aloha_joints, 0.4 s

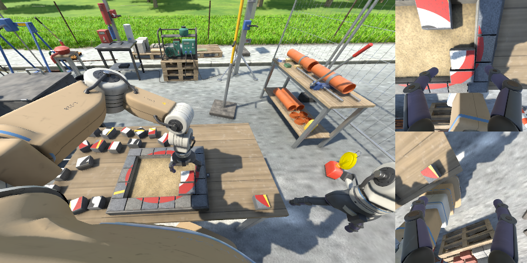R joints 108 46 -118 127 -70 0 -94, 307 -298 1006, 0 0 -100, -14 -99 0, 126, tips 0 -74 146, 0 74 147. L joints 87 21 -111 105 -70 -9 -74, 338 175 922, 0 0 -100, 40 -92 0, 92, tips 0 55 146, 0 -54 146. Torso joints 614. Base. Camera 92 27 1483, 64 24 -73, 35 -94 0
[1.517, 0.361, -1.932, 1.824, -1.215, -0.155, -1.286, 0.73, 0.000, 0.055, 0.146, 0.000, -0.054, 0.146, 1.878, 0.808, -2.068, 2.213, -1.226, 0.003, -1.648, 1.00, 0.000, -0.074, 0.146, 0.000, 0.074, 0.147, 0.614, 0.000, 0.000, 0.000]

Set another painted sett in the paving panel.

[1.517, 0.360, -1.932, 1.824, -1.216, -0.155, -1.285, 0.73, 0.000, 0.055, 0.146, 0.000, -0.054, 0.146, 1.878, 0.810, -2.068, 2.213, -1.226, 0.003, -1.648, 1.00, 0.000, -0.074, 0.146, 0.000, 0.074, 0.147, 0.614, 0.000, -0.006, -0.041]
